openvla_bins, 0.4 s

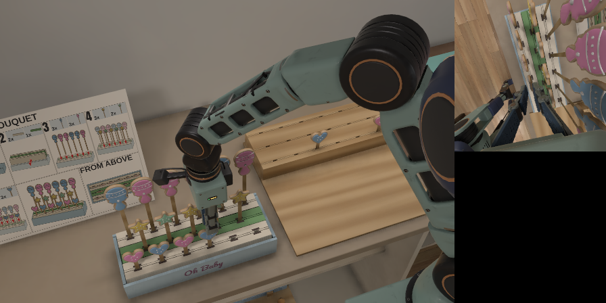R -37 149 1087, 3 64 77, -32 -72 62, 15. Base. Camera 1095, -3 -65 -76

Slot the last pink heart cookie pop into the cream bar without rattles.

191 119 123 128 128 128 27 128 128 128
